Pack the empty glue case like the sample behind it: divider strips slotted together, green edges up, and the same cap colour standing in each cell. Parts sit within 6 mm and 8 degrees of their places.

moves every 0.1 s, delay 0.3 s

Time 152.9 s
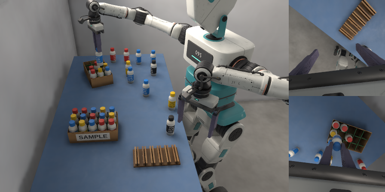C537 R430673599501600499446501584026e496631627 L553680435500600500422500563128e624617411

hold
hold
R500507500
R500516499
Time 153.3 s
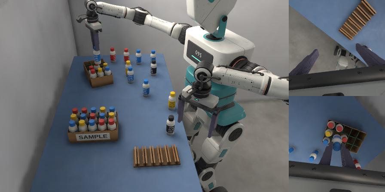C537 R428673602500600500444500583026e495630625 L553680435500600500422500563128e624617411

R500525499
R500529500
R500525500
R500518500
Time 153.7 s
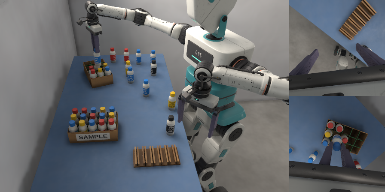C537 R427678602500600500444500583026e495632626 L553680435500600500422500563128e624617411

R501514500
R501513500
R500518500
R499524500
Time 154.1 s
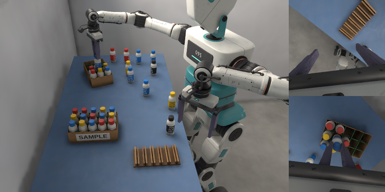C537 R427688602500600500444500583026e496637629 L553680435500600500422500563128e624617411

R500527500
R500525500
R500519500
R500513500499500500510
